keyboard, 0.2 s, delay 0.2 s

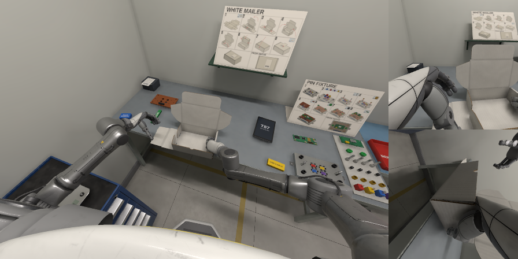R 135 720 475, 34 63 70, -91 4 41, 6, tips 18 46 134, 24 67 134, 6 68 134, -11 68 131. L -211 571 494, 62 78 9, -7 17 -98, 84, tips 7 23 128, 25 -77 135, 6 -77 135, -12 -78 132. Base. Head 10 50. Camera 1550, 0 77 64, 100 0 0

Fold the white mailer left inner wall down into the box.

R> x6 L> a29 f42 s9 k2 q3 l1 x1
